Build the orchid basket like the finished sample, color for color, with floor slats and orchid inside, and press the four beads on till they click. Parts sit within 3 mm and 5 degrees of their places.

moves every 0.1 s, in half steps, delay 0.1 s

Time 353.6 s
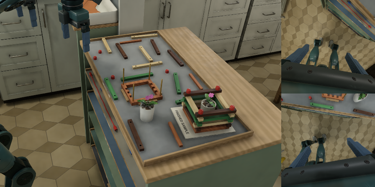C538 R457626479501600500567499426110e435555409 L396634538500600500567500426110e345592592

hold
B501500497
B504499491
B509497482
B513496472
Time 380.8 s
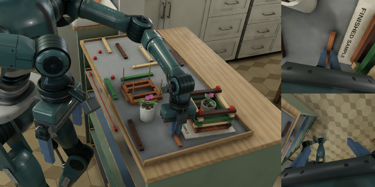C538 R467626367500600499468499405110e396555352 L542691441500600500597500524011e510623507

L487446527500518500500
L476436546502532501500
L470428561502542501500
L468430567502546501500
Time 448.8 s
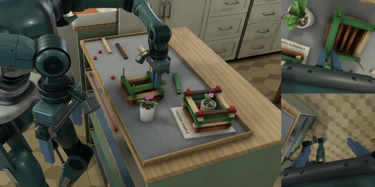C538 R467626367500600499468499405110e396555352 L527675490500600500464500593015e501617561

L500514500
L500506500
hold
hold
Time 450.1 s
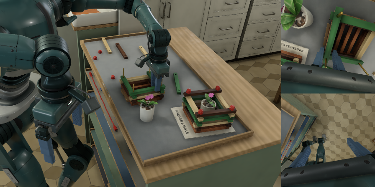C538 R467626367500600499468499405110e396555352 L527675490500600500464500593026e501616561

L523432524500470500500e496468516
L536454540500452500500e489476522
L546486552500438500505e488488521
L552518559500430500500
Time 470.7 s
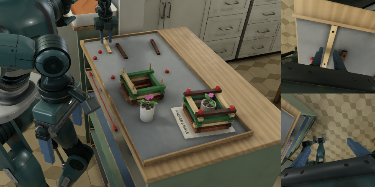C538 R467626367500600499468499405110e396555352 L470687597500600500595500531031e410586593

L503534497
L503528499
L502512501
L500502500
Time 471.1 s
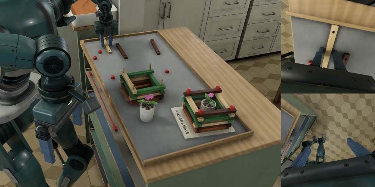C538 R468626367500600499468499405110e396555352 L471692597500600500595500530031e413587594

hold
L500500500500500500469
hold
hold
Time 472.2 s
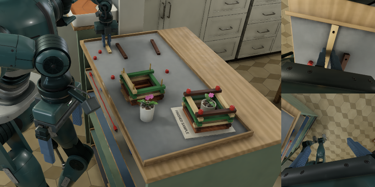C538 R467626367500600499468499405110e396555352 L471692597500600500595500530015e414587594

L504462489e486490492
L514450475e486488492
L527442457500498500500e493488495
L538442440e506488500
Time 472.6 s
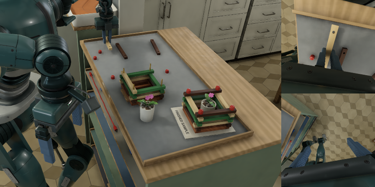C538 R467626367500600499468499405110e396555352 L472684594500600500595500531015e411585593

L542442431e516492504
L544442427e525500508
L544448427500498500500e534508511
L545456428
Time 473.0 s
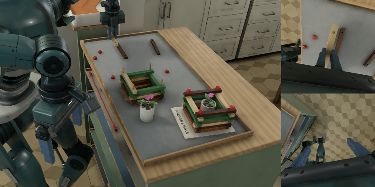C538 R467626367500600499468499405110e396555352 L482670578500600500595500531015e416584594

L545472428
L544488427
L544498427
L544500427500498500500
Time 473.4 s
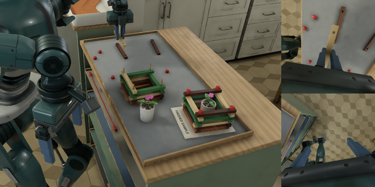C538 R467626367500600499468499405110e396555352 L490665564500600500595500532015e426586596

L543500429
L545500429
L545500428498500499500
L544500427
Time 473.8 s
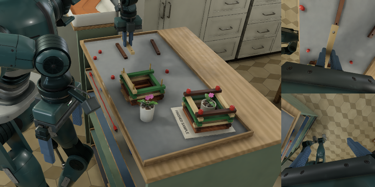C538 R467626367500600499468499405110e396555352 L499665548500600501594500533015e445593598

L543500429500498500500
L543500429
L545500428
L545502429
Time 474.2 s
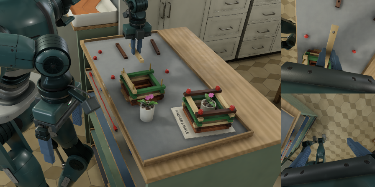C538 R467626367500600499468499405110e396555352 L510665531499600500594501534015e469605591

L544500427499498497500
L543500429e574524447
L543500429
L541500432
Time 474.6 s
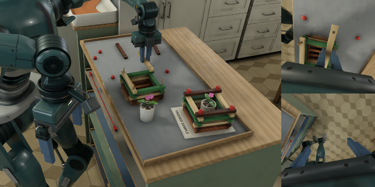C538 R467626367500600499468499405110e396555352 L519665515500600500594500535015e486612580

L531500448
L519500467
L508500486
hold
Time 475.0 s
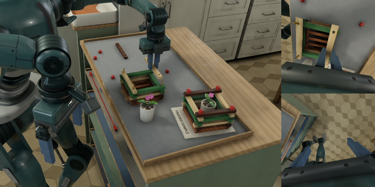C538 R467626367500600499468499405110e396555352 L525665505500600500594500535015e493614573

L502500501
hold
L502500501
L511500504
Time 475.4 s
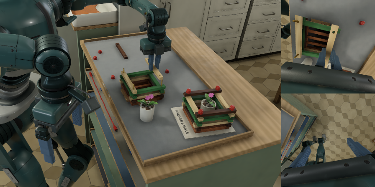C538 R467626367500600499468499405110e396555352 L525665505500600500594500535015e493614573

L520502510499498502500
L514504508
L505508504500500500500
L500510500
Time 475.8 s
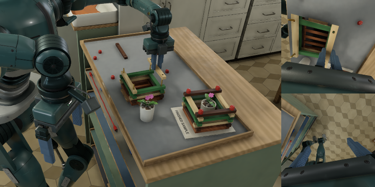C538 R467626367500600499468499405110e396555352 L528665506500600499594501535015e493614573

L500510500
L500512500
L500514500
hold
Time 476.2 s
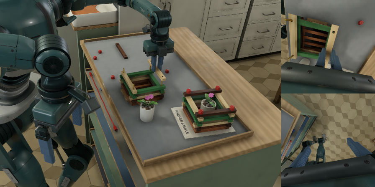C538 R467626367500600499468499405110e396555352 L528668506500600500594500535015e492615573

hold
hold
L500512500
L500526500
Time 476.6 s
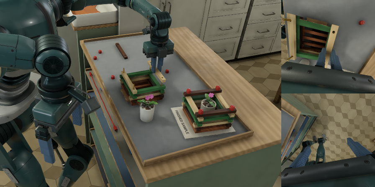C538 R467626367500600499468499405110e396555352 L528669506500600500594500535015e492615573

L500532500
L500530500
L500522500
L500512500
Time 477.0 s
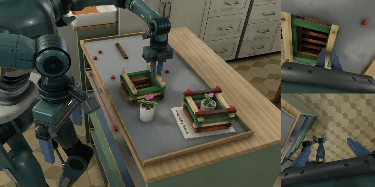C538 R467626367500600499468499405110e396555352 L528675506500600500594500535015e492617573

L500504500
hold
hold
L500502500500500500511
hold
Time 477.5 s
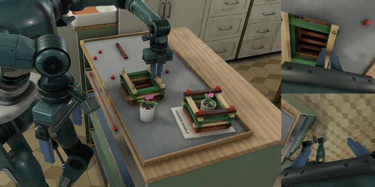C538 R467626367500600499468499405110e396555352 L528676506500600500594500535015e492618573

hold
hold
L500494500
L500486500
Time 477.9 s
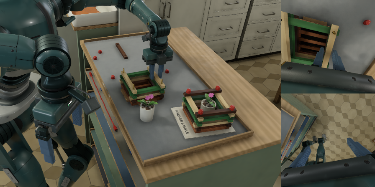C538 R467626367500600499468499405110e396555352 L528676506500600500594500535026e492618573

L500472506
L500458517
L501458537500502500500
L505466560500504500500
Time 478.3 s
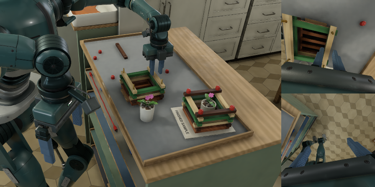C538 R467626367500600499468499405110e396555352 L528669509500600500594500535026e490614576

L504480579502504501505
L505492588502504501500
L504500589500504500500
L505500592500504500500
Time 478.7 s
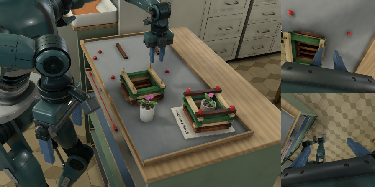C538 R467626367500600499468499405110e396555352 L529666526500600500595500532031e480610585

L505500592500504500500
L504500589500504500500
L504500589500506500500
L504500589
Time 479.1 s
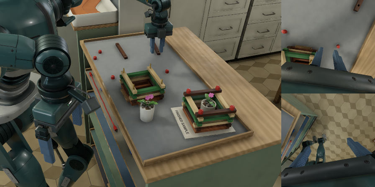C538 R467626367500600499468499405110e396555352 L530666543500600500596500530031e471606590

L506508590502504501500
L506516590502504501500
L504530589500504500500
L503542591500504500500
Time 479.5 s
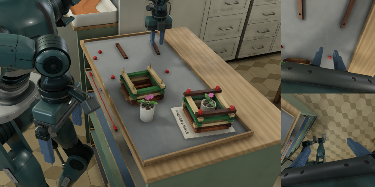C538 R467626367500600499468499405110e396555352 L532668565500600500597500526031e462602594

L504550589500506500500
L506554590
L504554589503504499500
L503548585503506499500
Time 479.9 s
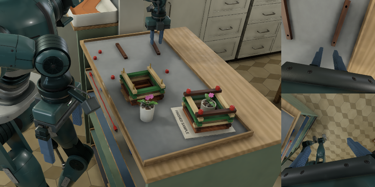C538 R467626367500600499468499405110e396555352 L533679584500600500597501523031e462602594

L505536571
L502524550500502500500
L502512527
L500504511
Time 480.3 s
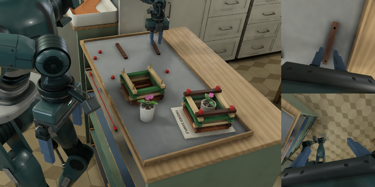C538 R467626367500600499468499405110e396555352 L533686598500600500598500520031e463604594

hold
hold
hold
L501520498
L503536499
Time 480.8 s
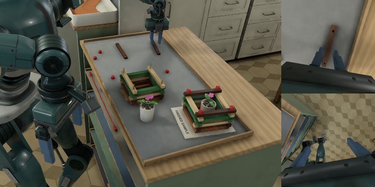C538 R467626367500600499468499405110e396555352 L533687599500600500598500520031e464604594

L502530501
L500514500500502500500
hold
hold
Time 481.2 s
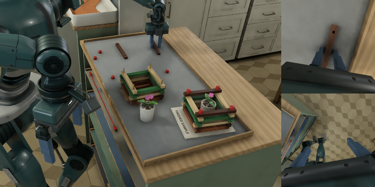C538 R467626367500600499468499405110e396555352 L534692598500600500598500519031e465605593

L500500500500500500469
hold
hold
hold
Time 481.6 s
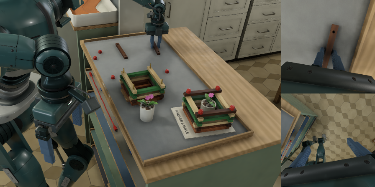C538 R467626367500600499468499405110e396555352 L534692598500600500598500519020e465605593

hold
hold
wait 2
L501490498
L499478491500502500500
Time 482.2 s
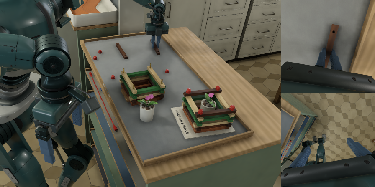C538 R467626367500600499468499405110e396555352 L533692598500600500598500519015e465605593

L496462471500510500500
L492450448500520500500
L490442432500526500500
L490442421499528502500
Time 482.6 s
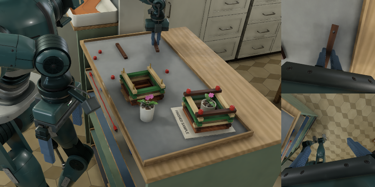C538 R467626367500600499468499405110e396555352 L532681588500600500600500507015e461601595

L490442417499530502500
L490444417500532500500
L488448416500532500500
L487456418499530502500
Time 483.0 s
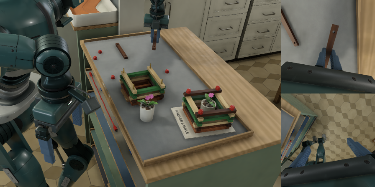C538 R467626367500600499468499405110e396555352 L529669570500600501599500483015e459600595

L490472417497530501500
L490488417497530501500
L490496417499530502500
L490500417500530500500
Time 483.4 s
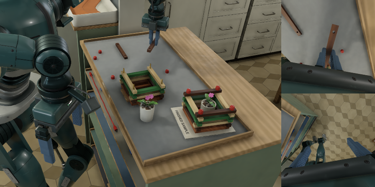C538 R467626367500600499468499405110e396555352 L527665555500600500593500464015e462601594

L489502418500530500500
L489502418500530500500e541516482
L490500417499532502500e547516478
L490500417498532499500
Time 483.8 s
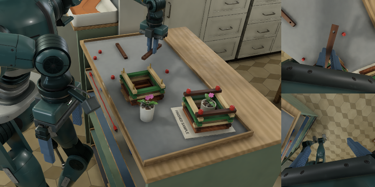C538 R467626367500600499468499405110e396555352 L525665537500600500583500444015e470606591

L489500418500530500500
L490500417500530500500
L490500417499530502500
L490500417499530502500
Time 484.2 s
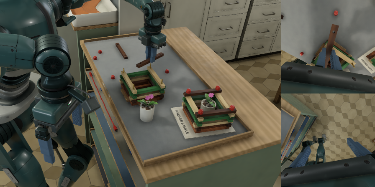C538 R467626367500600499468499405110e396555352 L522665516500600500565501424015e484612582

L489500418498530499500
L488502416498532499500
L488502420500530500500
L491500424500528500500e547508441
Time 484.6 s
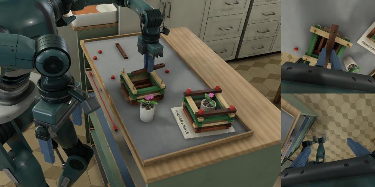C538 R467626367500600499468499405110e396555352 L519665501500600500548500412015e492615573

L493500441500522500500
L494500461500514500500
L496500481
L500500496498502499500
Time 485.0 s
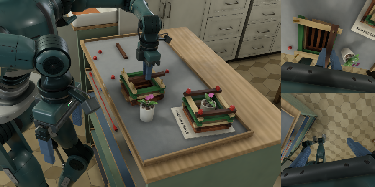C538 R467626367500600499468499405110e396555352 L518665490500600501535501406015e500617563

hold
hold
L505500491
L511500483
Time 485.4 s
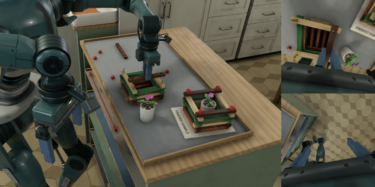C538 R467626367500600499468499405110e396555352 L518665489500600500535500406015e500617563

L508504486502500501500
L501508496
L500508500
L502508501
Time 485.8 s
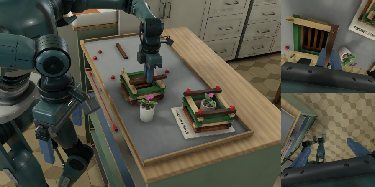C538 R467626367500600499468499405110e396555352 L519666487500600501535501406015e501618560

L500510500
L500512500
hold
hold
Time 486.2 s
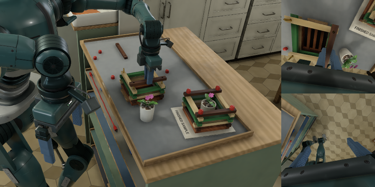C538 R467626367500600499468499405110e396555352 L519668487500600500535500406015e501619560

L500500500
hold
L500504500
L500516500
L500526500
L500522500
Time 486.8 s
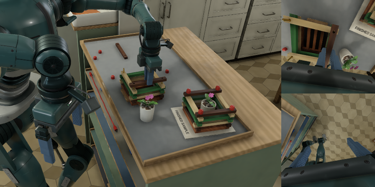C538 R467626367500600499468499405110e396555352 L519670487500600500535500406015e501619560

L499512502
hold
hold
L500502500500500500511
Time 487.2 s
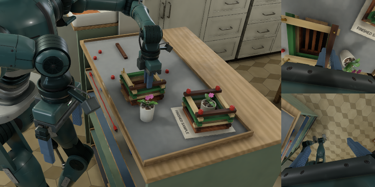C538 R467626367500600499468499405110e396555352 L519673487500600500535500406015e501620560

hold
hold
hold
L500494500
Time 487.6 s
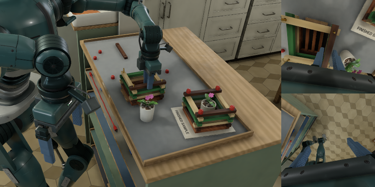C538 R467626367500600499468499405110e396555352 L519673487500600500535500406026e501620560

L500486500
L499478502
L499478504500498500500
L493482517500490500500
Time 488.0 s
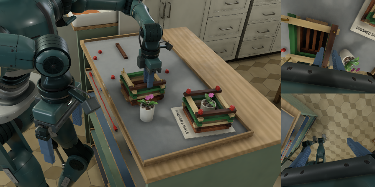C538 R467626367500600499468499405110e396555352 L519671487500600500535500406026e501619561

L487492540500480500500
L482498564500472500500
L475500580500464500500
L473500586500460500500
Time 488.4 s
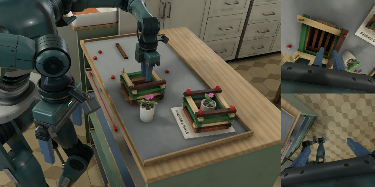C538 R467626367500600499468499405110e396555352 L516668498500600500550500414026e493616572

L471500590500460500500
L473500590500460500505
L471500590499458502500
L471500590499458502500
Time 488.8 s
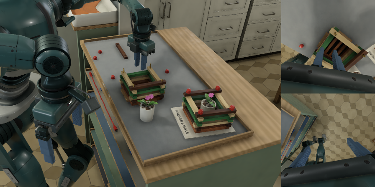C538 R467626367500600499468499405110e396555352 L510668517500600500574500433030e476609587

L474498589500460500500
L472500588502460501500
L471500590502458501500
L471502590500458500500
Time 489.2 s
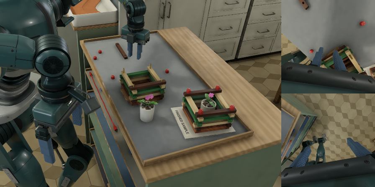C538 R467626367500600499468499405110e396555352 L505668534500600500590500455031e461601595

L472506588500460500500
L473514590500460500500e423462504
L473528590500460500500e433470502
L473540590500460500500e445474498
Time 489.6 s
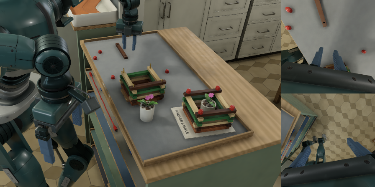C538 R467626367500600499468499405110e396555352 L499670554500600500599500485031e442591598

L471552592502458501500e458478497
L472554588502460501500
L474550584501462498500
L476540572501468498500
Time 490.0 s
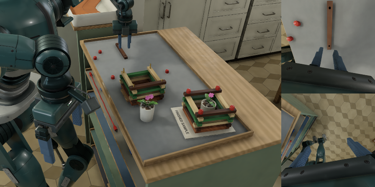C538 R467626367500600499468499405110e396555352 L493681575500600500598500519031e432586597

L483526554500476500500
L491514529500486500500
hold
L499500502
